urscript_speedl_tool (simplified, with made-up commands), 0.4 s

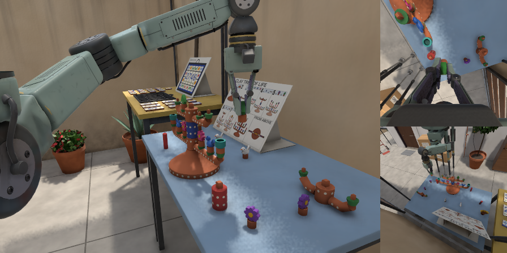R 128 139 610, 1 100 -1, 100 -1 -3, 11. Base. Camera 408, -1 29 96, 100 5 0

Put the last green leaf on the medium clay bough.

speedl(in_tool([0.182, -0.125, -0.076, 0.00, 0.01, -0.67]), a=5)
rq_move(255)
set_base([0.000, 0.000, 0.000])
